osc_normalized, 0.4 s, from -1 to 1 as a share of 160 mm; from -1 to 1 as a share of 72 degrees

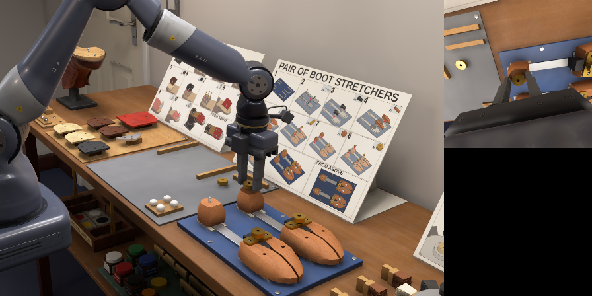R 497 -262 75, 0 0 -100, 8 -100 0, 33. Base. Camera -248 -1079 577, 59 72 -36, 78 -63 2

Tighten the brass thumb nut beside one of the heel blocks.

[0.000, -0.003, 0.000, -0.005, -0.003, 0.674, 0.39, 0.000, 0.000, 0.000]
